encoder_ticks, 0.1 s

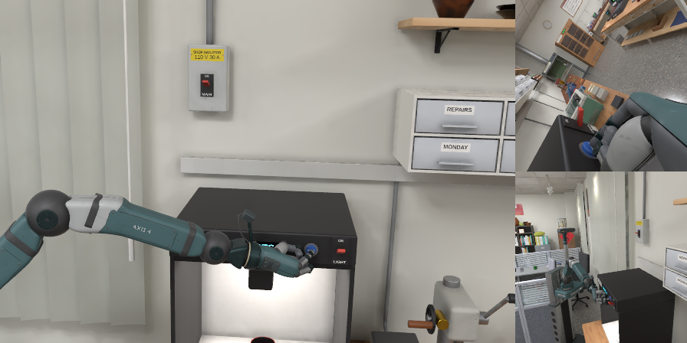R joints 29 35 76 -6 110, 771 -368 1336, 100 9 -1, 8 -90 -42, 0, tips 21 44 81, 17 48 125, 6 44 74. Torso joints 727. Camera -145 -1232 1814, 64 74 -22, 76 -65 2
2380,2445,2917,1978,3302,0,21,44,81,17,48,125,6,44,74,727

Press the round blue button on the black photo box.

2397,2428,2944,1967,3303,0,21,44,81,17,48,125,6,44,74,727
